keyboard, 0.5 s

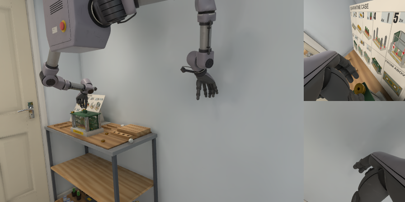R 274 135 1035, 0 100 0, 66 0 75, 96, tips 15 -12 123, 26 105 124, 5 106 125, -16 106 122, -40 102 103. L -577 258 1589, 1 100 0, 71 0 -71, 33, tips 15 -23 124, 23 -71 126, 5 -71 125, -11 -40 66, -27 -38 59. Base. Camera 453, -1 14 99, 100 4 0

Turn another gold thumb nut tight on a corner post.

L> d1 f15 s1 q29 x10 thumb 0 -5 0 index -1 8 0 middle 0 5 1
